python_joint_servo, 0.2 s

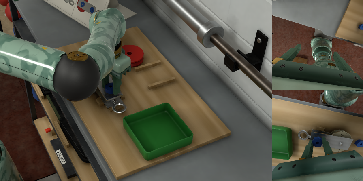R joints 101 61 -106 117 -123 89 10, 440 -281 71, 3 2 -100, -35 94 0, 31. L joints 118 43 -95 140 137 -102 127, 316 146 201, 0 0 -100, 0 -100 0, 110. Torso joints 291. Camera 14 -1128 909, 38 64 -67, 86 -50 2
right.servo_j([1.771, 1.073, -1.853, 2.050, -2.150, 1.557, 0.175])
right.gripper.move(0.031)
left.servo_j([2.066, 0.756, -1.655, 2.441, 2.396, -1.788, 2.219])
left.gripper.move(0.110)
torso.move(0.291)

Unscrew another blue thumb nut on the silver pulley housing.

right.servo_j([1.818, 1.057, -1.921, 2.049, -2.136, 1.525, -0.323])
right.gripper.move(0.000)
left.servo_j([2.061, 0.755, -1.657, 2.438, 2.390, -1.787, 2.218])
torso.move(0.292)
